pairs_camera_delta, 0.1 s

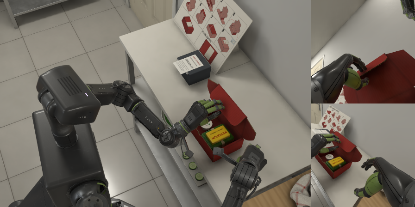R 292 194 1352, -7 35 93, 65 -70 31, 70, tips 15 5 124, 24 89 126, 6 89 125, -10 41 66, -21 39 60. L 243 23 1524, 88 -28 39, -12 66 74, 24, tips 15 -27 124, 23 -64 124, 6 -67 125, -10 -41 67, -21 -39 59. Base. Camera 2244, -2 -60 -80

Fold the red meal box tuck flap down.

R: position x=+0 y=+0 z=+0 grip=-1 thumb thumb_x=+0 thumb_y=+0 thumb_z=+0 index index_x=+0 index_y=+0 index_z=+0 middle middle_x=+0 middle_y=+0 middle_z=+0 ring ring_x=+0 ring_y=+0 ring_z=+0 little little_x=+0 little_y=+0 little_z=+0 | L: position x=+1 y=+0 z=+3 rotation rx=-0.2 ry=-0.4 rz=+0.1 grip=-1 thumb thumb_x=+0 thumb_y=-1 thumb_z=+0 index index_x=+0 index_y=-2 index_z=+1 middle middle_x=+0 middle_y=+3 middle_z=-1 ring ring_x=+0 ring_y=+0 ring_z=+0 little little_x=+1 little_y=+0 little_z=-1 | base forward=+0 left=+0 turn_left=+0.0
